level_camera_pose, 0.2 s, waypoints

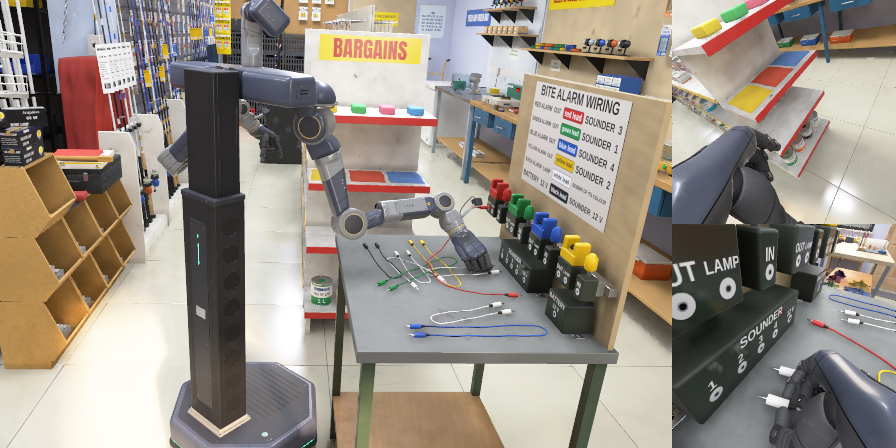R 486 665 1533, 48 87 12, 24 0 -97, 2, tips 18 34 105, 19 58 107, 6 44 72, -10 41 64, -22 39 58. L -227 480 2108, 22 97 -14, -52 0 -85, 72, tips 15 12 123, 15 -106 124, 6 -44 74, -10 -40 66, -21 -39 59. Base. Camera 661, 2 33 94, 100 -5 0
R621666633548587512524500403002t500500500i500500500m500500500r500500500l500500500 L443620777522597486448500415072t500500500i500500500m500500500r500500500l500500500 B500500500

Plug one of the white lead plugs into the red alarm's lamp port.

R621666633548587512524500403000t500501499i500499499m500500497r500500497l501500499 Ll499500500
